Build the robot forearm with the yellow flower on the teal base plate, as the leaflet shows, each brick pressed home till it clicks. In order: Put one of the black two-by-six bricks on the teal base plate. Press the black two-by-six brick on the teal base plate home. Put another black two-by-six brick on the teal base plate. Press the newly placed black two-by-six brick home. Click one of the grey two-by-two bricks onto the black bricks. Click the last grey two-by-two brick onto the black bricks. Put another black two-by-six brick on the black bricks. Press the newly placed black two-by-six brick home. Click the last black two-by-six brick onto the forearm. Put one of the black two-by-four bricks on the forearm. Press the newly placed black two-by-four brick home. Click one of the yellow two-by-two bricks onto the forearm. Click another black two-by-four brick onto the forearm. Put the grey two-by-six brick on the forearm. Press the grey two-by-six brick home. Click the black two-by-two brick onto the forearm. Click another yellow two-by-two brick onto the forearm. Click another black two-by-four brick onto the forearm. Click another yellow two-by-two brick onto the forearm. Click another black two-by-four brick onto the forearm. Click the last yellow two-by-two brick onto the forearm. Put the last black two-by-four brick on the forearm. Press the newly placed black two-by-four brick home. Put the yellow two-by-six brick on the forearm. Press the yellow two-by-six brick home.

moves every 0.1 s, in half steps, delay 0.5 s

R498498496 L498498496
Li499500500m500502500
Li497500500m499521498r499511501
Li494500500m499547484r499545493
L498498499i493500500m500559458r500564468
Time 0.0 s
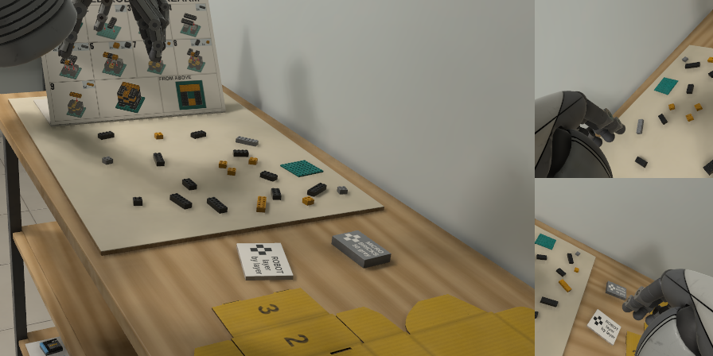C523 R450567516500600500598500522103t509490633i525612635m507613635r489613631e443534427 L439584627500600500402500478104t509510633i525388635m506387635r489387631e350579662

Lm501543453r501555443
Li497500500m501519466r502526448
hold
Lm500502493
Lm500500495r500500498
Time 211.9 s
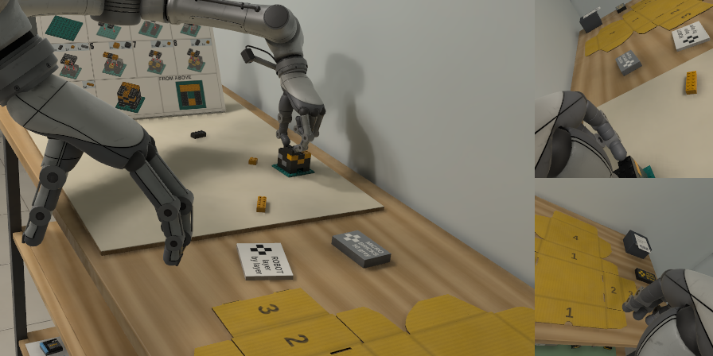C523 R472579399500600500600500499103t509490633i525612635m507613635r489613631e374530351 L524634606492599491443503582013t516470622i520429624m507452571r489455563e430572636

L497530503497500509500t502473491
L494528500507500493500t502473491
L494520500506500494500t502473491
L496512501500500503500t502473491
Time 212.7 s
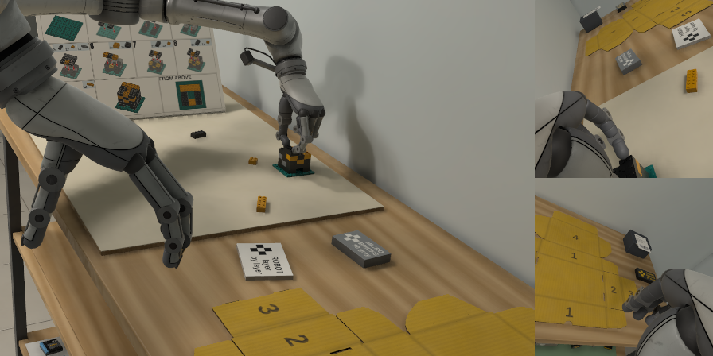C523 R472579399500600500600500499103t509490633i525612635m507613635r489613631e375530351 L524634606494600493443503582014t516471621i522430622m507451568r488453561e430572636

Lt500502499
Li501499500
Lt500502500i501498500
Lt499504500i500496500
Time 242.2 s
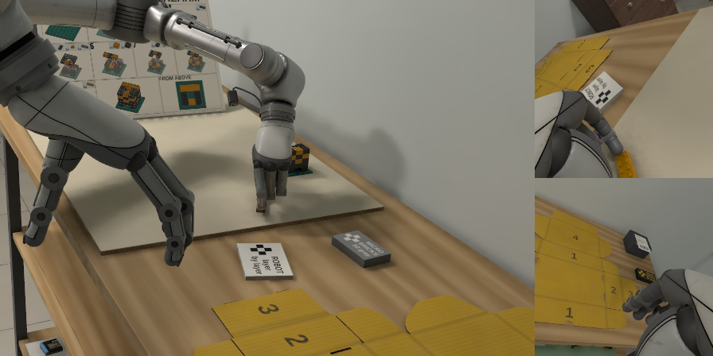C523 R472579399500600500600500499103t509490633i525612635m507613635r489613631e374530351 L510644562500600498501502600026t515479622i517422624m507453580r489457571e438578629

L497470503500496500500t500495499m500500497r500500497
L499448510500476500500t500494499m500500497
L503438520499456501500t501493499i501507498m500500497r500499497e472452532
L506446537499442501500t501492499i501508498m500500497r500499497e460450539
L509462548499436501500
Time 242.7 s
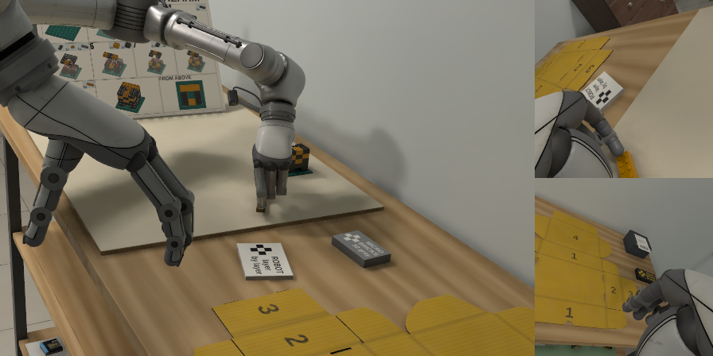C523 R472579399500600500600500499103t509490633i525612635m507613635r489613631e374530351 L510644562500600498501502600025t515479622i517423624m507453576r489457569e438578629

L511480552499434501500t501491498i501509497m500500497r500499497
L512490554499432501500
L511492552499432501500
L509492551497432500500t501491498m500499498r500499499
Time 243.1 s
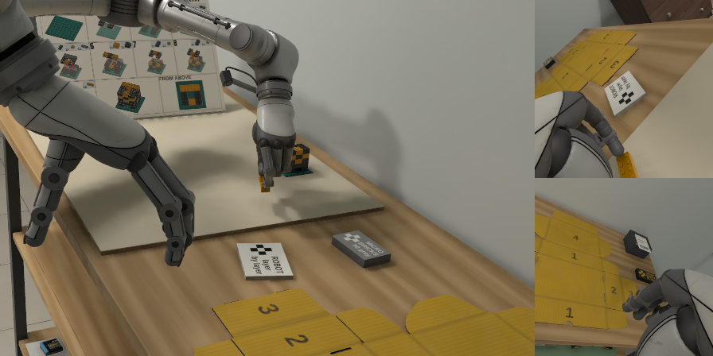C523 R472579399500600500600500499103t509490633i525612635m507613635r489613631e374530351 L511633565499600498478502598025t515479622i517423624m507453573r489456565e434571633

L508494549499432499500
L509494548500434500500
L509496548499434501500
L511496549497432500500
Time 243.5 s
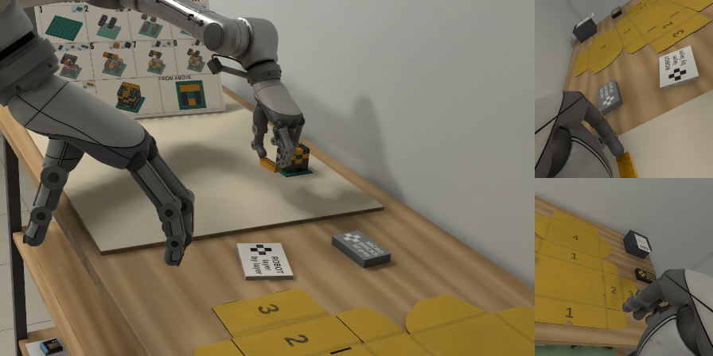C523 R472579399500600500600500499103t509490633i525612635m507613635r489613631e374530351 L514629577499600497434501575024t515479622i517423624m507453570r489455562e425564641

L512494551499432499500
L511494555500432500500
L512494559500432500500
L513498562500434500500
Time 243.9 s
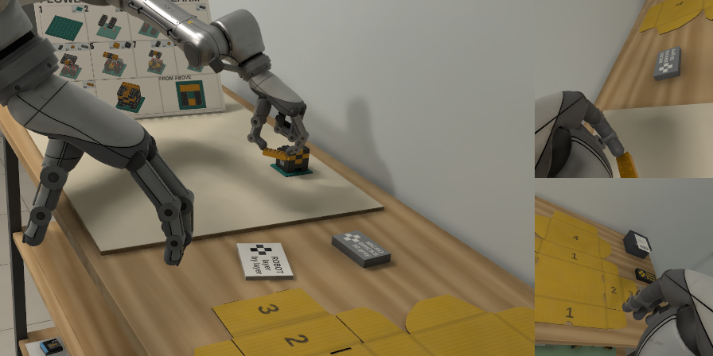C523 R472579399500600500600500499103t509490633i525612635m507613635r489613631e374530351 L516628587500600495406502534025t515479622i517423624m507452568r489454561e418563645

L513504562500444500500
L512510559501458499500e513510493
L509512545501476499500
L505510530
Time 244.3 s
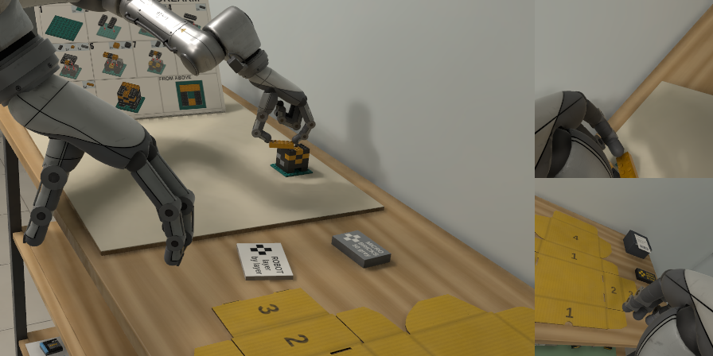C523 R472579399500600500600500499103t509490633i525612635m507613635r489613631e374530351 L518627597502600494400502490025t515479622i517423624m507452568r489454561e416566645

L500506514
L499500504
hold
hold
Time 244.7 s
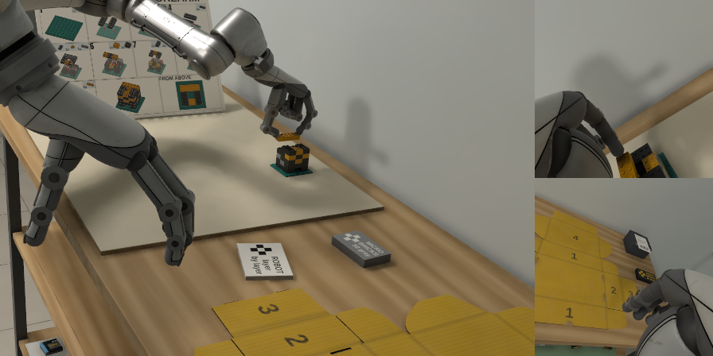C523 R472579399500600500600500499103t509490633i525612635m507613635r489613631e374530351 L522628611506600495414502449025t515479622i517423624m507452568r489454561e418569644

L500502500497498500500
L501506499493496502500
L500510500494498500500
L499512499
L497512500
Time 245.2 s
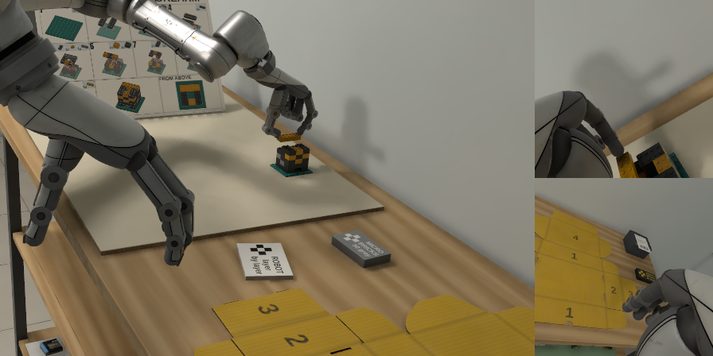C523 R472579399500600500600500499103t509490633i525612635m507613635r489613631e374530351 L523629614506600495415502448025t515479622i517423624m507452568r489454561e418569644

L497510500
L499506499
L500502497
L500500497
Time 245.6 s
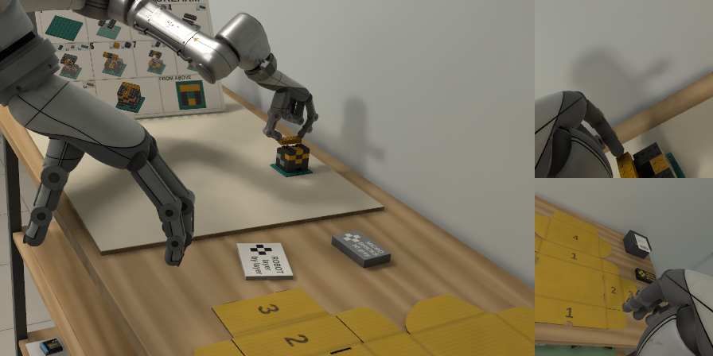C523 R472579399500600500600500499103t509490633i525612635m507613635r489613631e374530351 L523631614505600492415500447025t515479622i517423624m507452568r489454561e418570644

hold
hold
hold
L497506500t502485496i502515495m500500501
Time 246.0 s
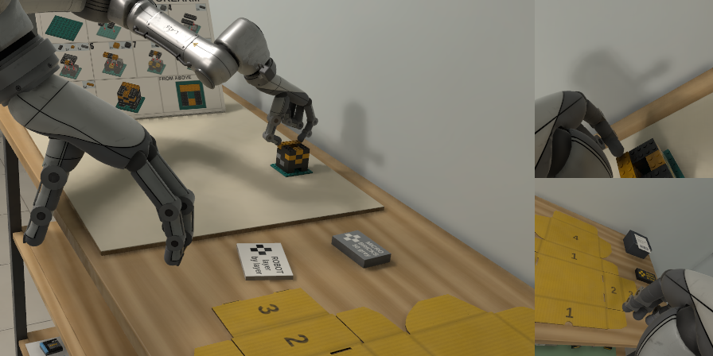C523 R472579399500600500600500499103t509490633i525612635m507613635r489613631e374530351 L523633614506600492415500447025t515479622i517423624m507452568r489454561e418571644

L497512500t503476493i504523490
L497516500t503472492i505526489
L499520499t503472492
L499520499t503472491m500499499r500499499
Lt503473492i504527488
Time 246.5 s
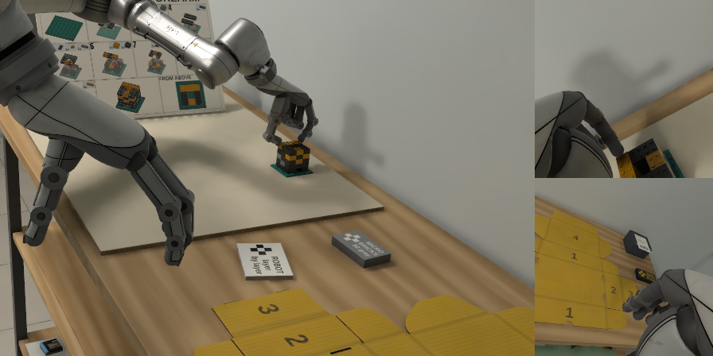C523 R472579399500600500600500499103t509490633i525612635m507613635r489613631e374530351 L523633613506600492415501447025t515479622i517423624m507452568r489454561e418572644

L499514499t502473492
L497510500t502473492
L497506500499500501500t502473492
L497502500499498501500t502479495i501521492
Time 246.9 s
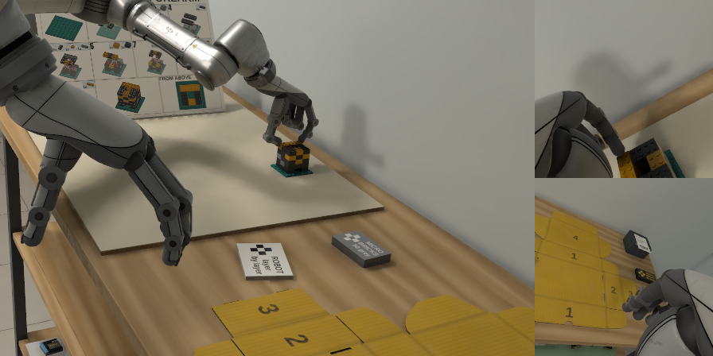C523 R472579399500600500600500499103t509490633i525612635m507613635r489613631e374530351 L523633614506599492415501447025t515479622i519423624m507452569r489454561e418572644

L499502499499498501500t500493499i499507498
L497502497t500501500i499500500
Li500499500
Lt500501500i501498500
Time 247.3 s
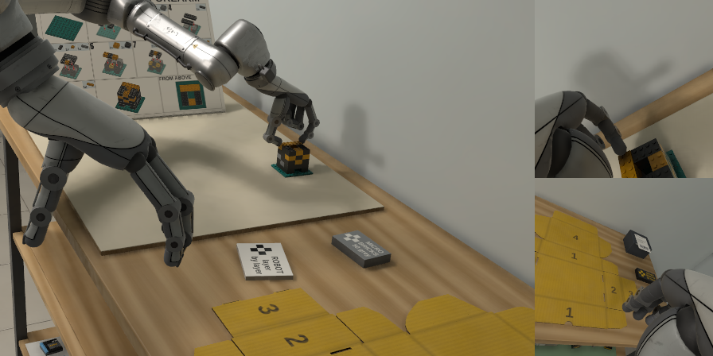C523 R472579399500600500600500499103t509490633i525612635m507613635r489613631e375530351 L523633614506599492416501446025t515479622i521423624m507451568r489453560e418572644

Lt500502500
Lt499504501i500496500
Lt499504502i499494500
L499498501i499494500
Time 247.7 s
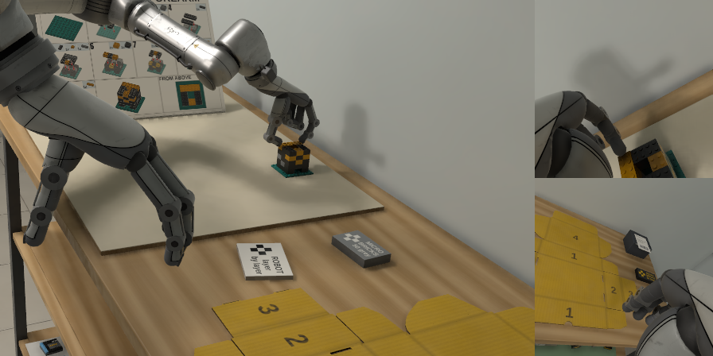C523 R472579399500600500600500499103t509490633i525612635m507613635r489613631e374530351 L524633613506599492416500445026t515479622i520424624m507451568r489453560e418572644

Lt500501500i499496501m500501503r500501503
Lt500499499i498499501m500501506r500501505
L497490500i497500501m500500506r500501506
L497484500t500499500i497501500m500500507r500501506
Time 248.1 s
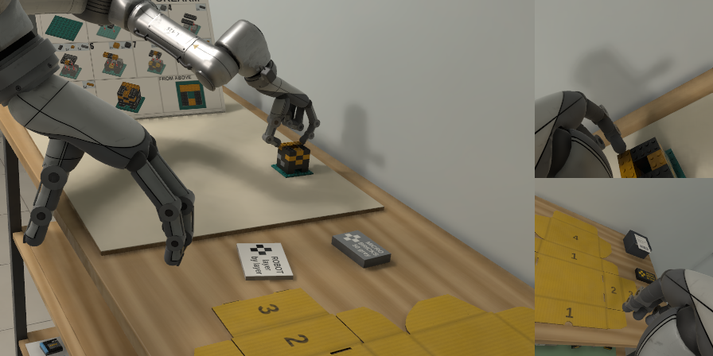C523 R472579399500600500600500499103t509490633i525612635m507613635r489613631e374530351 L523634613506599492416500445029t515481622i521421624m507451568r489453560e418572644

L499484499m500501506r500501505
L497488500t500498499i499502499m500501506r500502505
L496492501503502497500t501495499i500505499
L496496501507504496500t502492499i501508499
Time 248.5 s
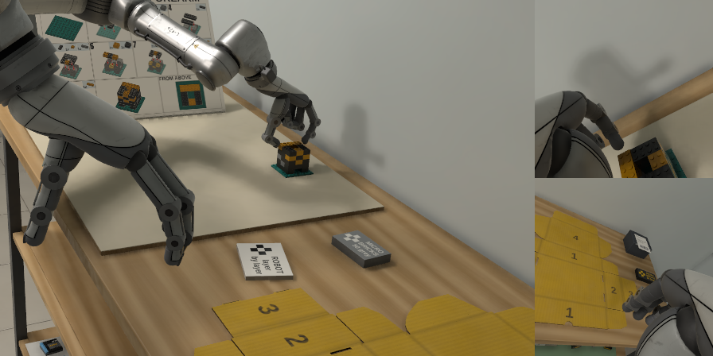C523 R472579399500600500600500499103t509490633i525612635m507613635r489613631e374530351 L523634613506599492416500445034t514483623i519415624m507452571r489454563e418572644

L496498501t501490500i501510500
L496500501t501492500i501507500
Li501505500
Lt501497500i501504500
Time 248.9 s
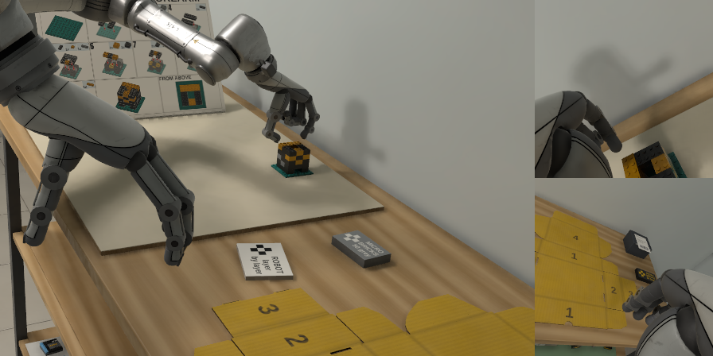C523 R472579399500600500600500499103t509490633i525612635m507613635r489613631e374530351 L523631613506599492416500446031t514482623i516417624m507453580r489456570e418571644

Lt500498499i500503499m500500499
Lt501493498i501508497m500500497r500500498
L497500500t500499500i500501500m499500500r500500501
Lt500496499i500504499m500500499r500500499
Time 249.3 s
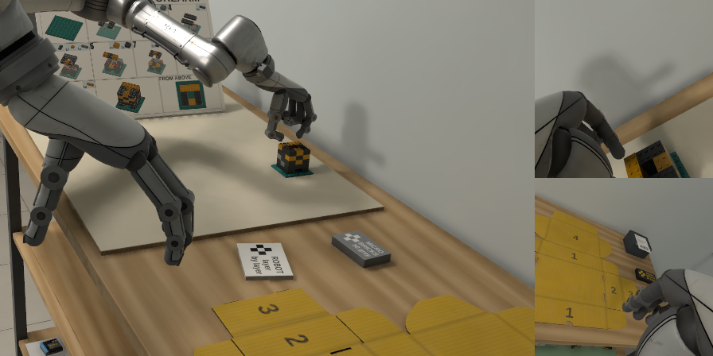C523 R472579399500600500600500499103t509490633i525612635m507613635r489613631e374530351 L523631614507600495415503447016t516471622i518427624m507453581r489457571e417571644

L499502499t499502501i499497502m500500502r500500501
L500506500
L499516501496500501500
L499524501492500500500
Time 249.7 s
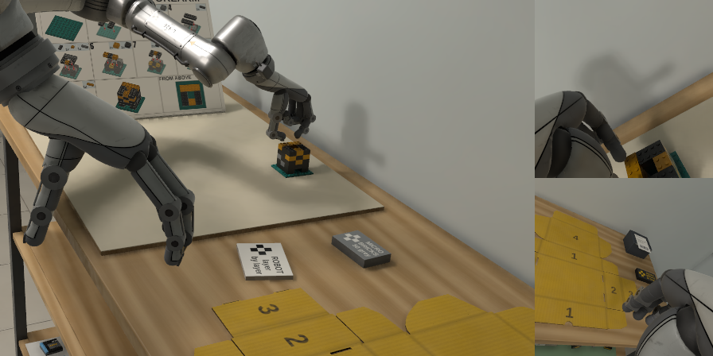C523 R472579399500600500600500499103t509490633i525612635m507613635r489613631e374530351 L523631614507600495415503447008t517467621i518433622m507453579r489457570e417571644

L497530503490500502500e501508499
L497540503493500504500
L499540499504500510500t500500501i500501500
L500538497514500514500t500496501i501504500m500500498r500500498
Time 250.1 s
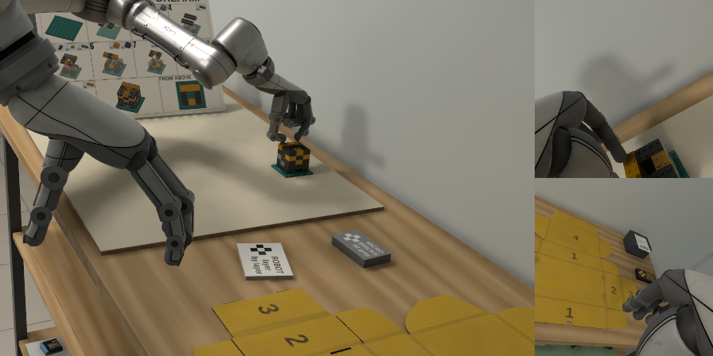C523 R472579399500600500600500499103t509490633i525612635m507613635r489613631e374530351 L523632614507600494415503447010t517468622i518431624m507453580r489457571e418572644

L499538496517500503500t500492500i501509499m500500496r500500497
L496538496514500488500t501486498i502513496r500500497
L493538499498502484500t501484498i502515495m500500497r500500497
L493536502487502488500t501485498i503514494m500500497r500500497
